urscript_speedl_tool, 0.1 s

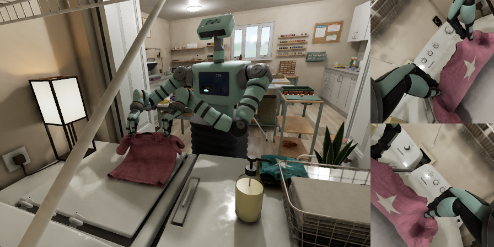R -259 322 768, -7 95 -30, -21 -31 -93, 0, tips 13 33 106, 18 43 106, 2 40 105. L -98 322 735, -14 96 -24, 51 27 82, 0, tips 13 -31 106, 19 -42 105, 3 -38 106. Base. Camera 470, -2 35 94, 100 6 0

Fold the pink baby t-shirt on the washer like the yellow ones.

speedl(in_tool([-0.005, 0.053, -0.048, -0.14, -0.03, 0.02]), a=5) # right
rq_move(255) # right
set_thumb([0.000, 0.000, 0.000]) # right
set_index([0.000, 0.000, 0.000]) # right
set_middle([0.000, 0.000, 0.000]) # right
speedl(in_tool([-0.018, -0.061, -0.051, 0.12, -0.07, 0.02]), a=5) # left
rq_move(255) # left
set_thumb([0.000, 0.000, 0.000]) # left
set_index([0.000, 0.000, 0.000]) # left
set_middle([0.000, 0.000, 0.000]) # left
set_base([0.000, 0.000, 0.00])
